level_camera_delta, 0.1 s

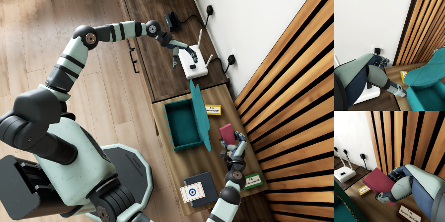R 252 953 224, -36 62 70, 89 1 45, 47, tips 14 5 105, 18 64 105, 3 65 105, -11 65 102. L 83 944 552, 26 50 -83, -95 0 -30, 81, tips 13 10 103, 18 -89 104, 3 -90 105, -11 -90 102. Base. Camera 1135, 0 94 33, 100 0 0

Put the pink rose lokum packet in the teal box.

R463476470491503508485t500522498i500490499m500494499r500498500 L500500500i500500500 B500500500
